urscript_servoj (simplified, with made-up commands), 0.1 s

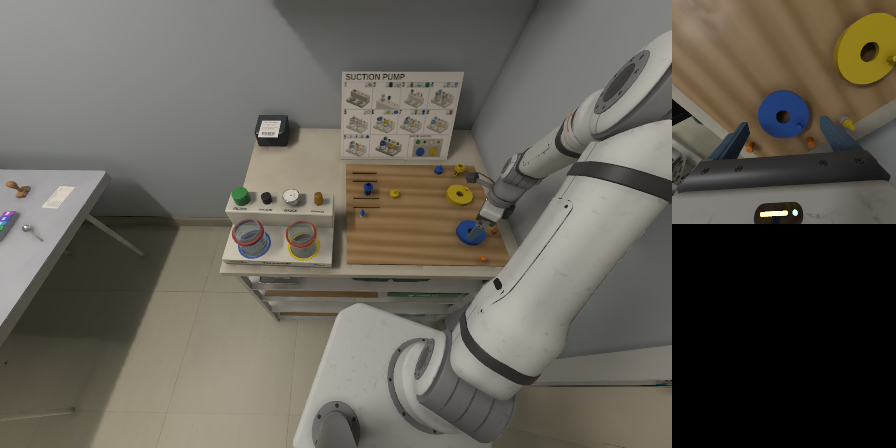R joints 11 34 115 0 32 -85, 529 -88 65, -1 0 -100, 96 -27 -1, 102. Torso joints 530. Base. Head 20 57. Camera -12 174 717, 51 19 -84, 35 -94 0
servoj([0.1847, 0.5852, 2.0021, -0.0036, 0.5625, -1.4838])
rq_move(19)
set_torso([0.530])
set_base([0.000, 0.000, 0.0000])
set_head([0.3525, 1.0023])

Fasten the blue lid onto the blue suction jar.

servoj([0.1858, 0.6145, 2.0062, -0.0038, 0.5297, -1.4841])
